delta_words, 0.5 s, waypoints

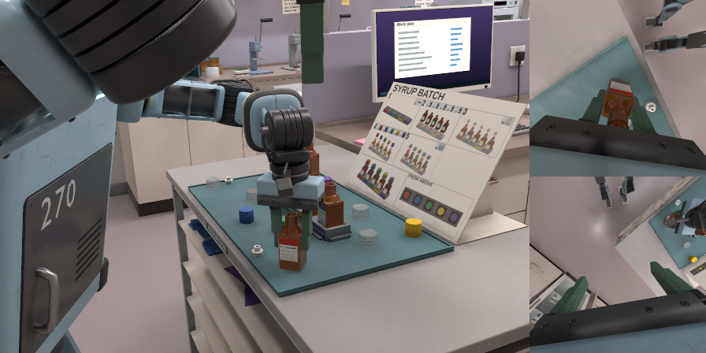R 49 56 554, 0 100 0, 9 0 100, 110. L 31 397 834, 0 100 0, -93 0 37, 42. Base. Camera 457, -2 31 95, 100 5 0

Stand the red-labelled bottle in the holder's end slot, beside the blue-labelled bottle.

L up 42 away 4 cw 1 close 9 B500500500
